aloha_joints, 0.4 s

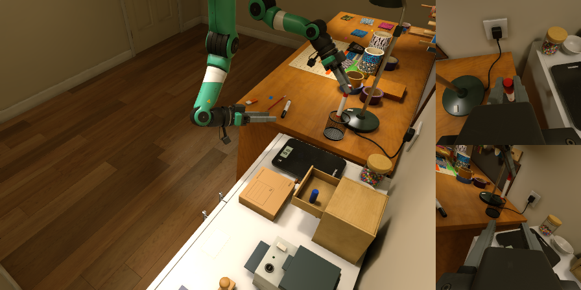R joints 98 -11 58 -129 110 15, 181 -184 138, 82 55 -19, 58 -74 34, 42. L joints -22 2 89 3 -44 1, 425 18 181, 67 -31 -67, -36 -93 6, 16. Torso joints 559. Base. Camera 284 -979 752, -25 68 -69, 94 34 0
[-0.387, 0.042, 1.550, 0.050, -0.759, 0.021, 0.20, 1.713, -0.200, 1.006, -2.253, 1.921, 0.254, 0.53, 0.559, 0.000, 0.000, 0.000]

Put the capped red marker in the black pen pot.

[-0.376, 0.149, 1.076, -0.010, -0.411, 0.015, 0.00, 1.712, -0.200, 1.006, -2.253, 1.921, 0.255, 0.53, 0.559, 0.000, 0.000, 0.000]
